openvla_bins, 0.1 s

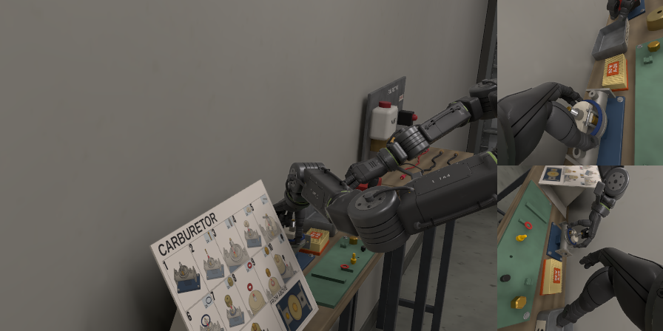R 265 82 1712, -39 75 53, -82 -3 -57, 81, tips 12 -11 103, 20 89 104, 5 89 105, -9 34 55, -18 33 50. L 103 166 1605, -3 96 29, 34 28 -90, 61, tips 13 -4 105, 20 -78 106, 5 -77 105, -8 -34 51, -18 -34 46. Base. Camera 661, 5 -96 -27

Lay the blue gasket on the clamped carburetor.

128 128 128 128 128 128 255 128 128 128 128 128 128 128 128 128 128 128 128 128 128 128 128 129 128 128 128 128 145 128 128 128 128 128 128 128 128 128 128 128 128 128 128 128 128 128 128
